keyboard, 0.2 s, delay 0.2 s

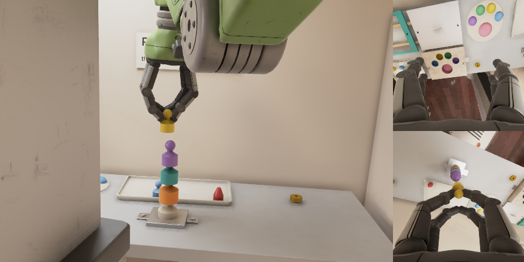R -50 137 734, -6 100 5, -97 -5 -25, 8, tips 19 -11 146, 18 13 146, -18 6 143, -18 -5 143. L -384 128 783, 0 100 0, 97 0 -26, 126, tips 18 74 147, 18 -74 147, -18 -74 147, -18 74 147. Base. Camera 1115, 1 23 97, 100 -4 0

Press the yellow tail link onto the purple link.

R> f4 x8
